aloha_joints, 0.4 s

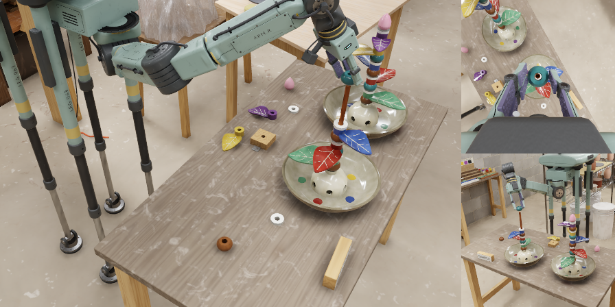R joints 31 109 -66 61 108 -92 -21, 864 113 389, 24 43 -87, 87 -50 0, 41. Torso joints 593. Base. Camera 1155 -851 998, -40 63 -67, 84 55 0
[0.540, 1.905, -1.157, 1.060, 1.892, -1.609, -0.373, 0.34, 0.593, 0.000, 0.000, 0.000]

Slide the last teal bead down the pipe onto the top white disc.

[0.560, 1.874, -1.158, 1.109, 1.878, -1.588, -0.360, 0.29, 0.593, 0.000, 0.000, 0.000]
